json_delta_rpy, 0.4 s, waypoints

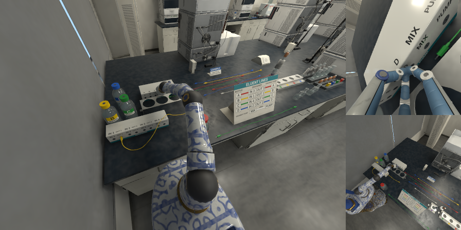R 849 -62 77, 73 -2 -68, -68 0 -73, 0, tips 0 2 142, 5 9 147, -5 9 147. Base. Camera 8 124 722, 62 -23 -75, -35 -94 0

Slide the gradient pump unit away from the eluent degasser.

{"arm": {"position": {"x": 15.0, "y": -0.9, "z": -2.6}, "rotation": {"roll": 0.0, "pitch": -1.1, "yaw": 0.0}, "grip": 0.34, "thumb": {"thumb_x": 0.0, "thumb_y": 21.9, "thumb_z": -18.6}, "index": {"index_x": -36.0, "index_y": -27.0, "index_z": -38.7}, "middle": {"middle_x": 36.2, "middle_y": -27.1, "middle_z": -38.8}}, "base": {"forward": 0.2, "left": 0.0, "turn_left": 0.0}}
